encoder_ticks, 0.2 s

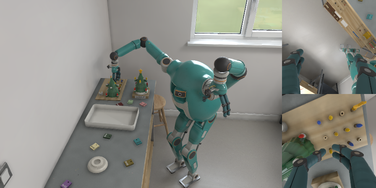R joints 85 116 -79 97 107 -77 149, 369 -576 86, -2 -3 -100, -85 -53 3, 15, tips 0 -16 146, 12 16 147, -12 16 147. L joints 18 143 4 57 -43 115 -103, 358 512 434, 0 0 -100, 0 -100 0, 126, tips 0 75 145, 12 -74 147, -12 -74 147. Torso joints 429. Base. Camera 1214 1164 1180, -45 -71 -55, -84 55 -3
3017,3369,1150,3154,3267,1168,3738,15,0,-16,146,12,16,147,-12,16,147,2254,3677,2095,2696,1562,3358,876,126,0,75,145,12,-74,147,-12,-74,147,429,0,0,2048

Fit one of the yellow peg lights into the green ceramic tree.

3001,3400,1139,3228,3263,1202,3750,15,0,-16,146,12,15,147,-12,16,147,2253,3678,2096,2696,1562,3358,876,126,0,75,145,12,-74,147,-12,-74,147,429,0,0,2048
